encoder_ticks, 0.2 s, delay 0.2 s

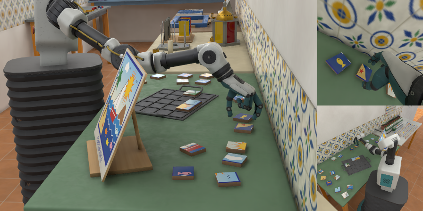R joints 52 40 48 24 -65 5, 576 -633 855, -1 1 -100, 86 -50 -1, 64, tips 14 7 124, 24 86 125, 6 86 125, -10 40 66, -21 39 59. Torso joints 284. Base. Camera 32 -1927 1341, 19 93 -31, 98 -21 -4
2635,2501,2598,2320,1310,2104,64,14,7,124,24,86,125,6,86,125,-10,40,66,-21,39,59,284,0,0,2048

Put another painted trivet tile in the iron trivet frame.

2663,2488,2533,2283,1353,2112,64,15,7,124,24,86,125,7,86,125,-10,40,66,-21,39,59,284,0,0,2048
